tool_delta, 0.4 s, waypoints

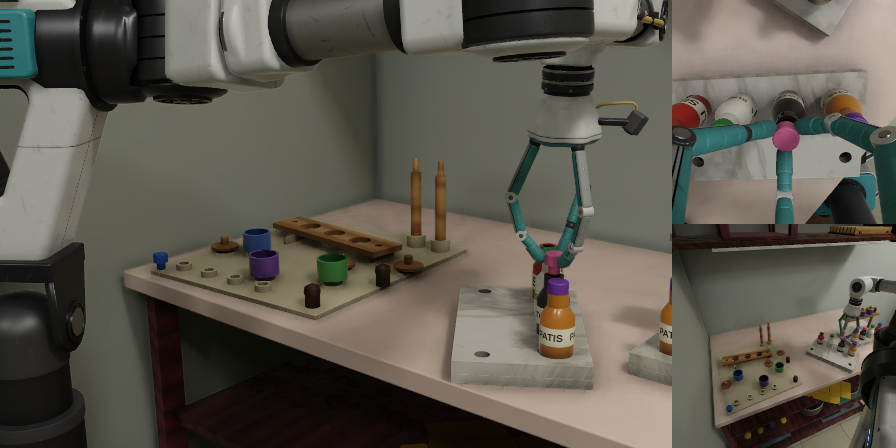R 265 337 1076, -2 100 4, -68 2 -73, 19, tips 0 -14 199, 15 8 199, -14 8 199. Base. Camera 467, -1 26 97, 100 3 0

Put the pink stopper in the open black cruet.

R501500512500500500485t500512496i483491493m517491493 B500500500
